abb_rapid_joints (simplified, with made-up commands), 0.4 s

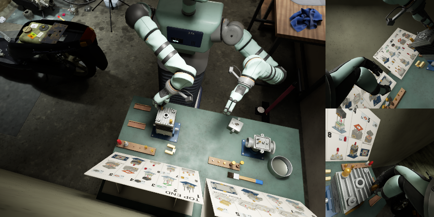R joints 142 22 -119 78 146 -105 161, 540 -19 203, 0 0 -100, 48 -88 0, 2, tips 7 32 104, 20 47 105, 5 45 104. L joints 39 64 6 132 84 -92 60, 508 260 242, 41 -13 -90, -86 26 -43, 37, tips 12 -14 105, 17 -64 105, 4 -64 106. Torso joints 185. Base. Camera 933 94 969, -45 -12 -89, -24 97 -1
T_ROB_R: MoveAbsJ [141.7,22.4,-118.7,78.3,145.7,-104.7,161.1], v10, fine, tool0;
T_ROB_R: g_MoveTo 1.7;
T_ROB_R: Set_thumb [7.3,31.8,103.5];
T_ROB_R: Set_index [19.7,47.1,104.7];
T_ROB_R: Set_middle [4.9,45.2,104.4];
T_ROB_L: MoveAbsJ [38.8,64.2,6.0,131.5,84.2,-92.4,60.2], v10, fine, tool0;
T_ROB_L: g_MoveTo 37.2;
T_ROB_L: Set_thumb [12.5,-14.3,104.8];
T_ROB_L: Set_index [17.2,-64.1,105.5];
T_ROB_L: Set_middle [3.6,-64.2,105.5];
Set_torso [184.8];
Set_base [0.0,0.0,0.0];

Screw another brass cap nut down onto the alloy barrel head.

T_ROB_R: MoveAbsJ [141.7,21.9,-119.0,77.5,146.8,-105.2,161.7], v10, fine, tool0;
T_ROB_R: g_MoveTo 0.0;
T_ROB_R: Set_thumb [18.4,42.1,100.4];
T_ROB_R: Set_index [18.5,42.3,103.1];
T_ROB_R: Set_middle [4.6,40.6,101.9];
T_ROB_L: MoveAbsJ [38.7,64.1,6.0,131.5,84.2,-92.3,60.0], v10, fine, tool0;
T_ROB_L: g_MoveTo 37.1;
T_ROB_L: Set_thumb [12.3,-14.3,104.8];
T_ROB_L: Set_index [17.2,-64.2,105.4];
T_ROB_L: Set_middle [3.6,-64.3,105.5];
Set_base [0.1,0.1,0.0];
